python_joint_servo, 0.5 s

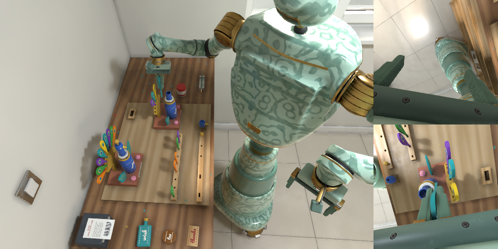R joints -28 32 52 121 116 -136 -4, 210 -494 267, 23 21 -95, 66 -75 0, 6. L joints 112 73 -110 138 126 -103 96, 291 288 387, 0 0 -100, 0 -100 0, 110. Torso joints 562. Base. Camera 709 253 1126, -39 -45 -80, -71 70 -5
right.servo_j([-0.495, 0.559, 0.915, 2.112, 2.018, -2.366, -0.075])
right.gripper.move(0.006)
left.servo_j([1.949, 1.279, -1.923, 2.410, 2.200, -1.800, 1.673])
left.gripper.move(0.110)
torso.move(0.562)
base.move(0.000, 0.000, 0.000)

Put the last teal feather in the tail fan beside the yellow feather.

right.servo_j([-0.426, 0.575, 0.990, 1.886, 2.014, -2.394, -0.268])
left.servo_j([1.949, 1.281, -1.924, 2.411, 2.200, -1.801, 1.672])
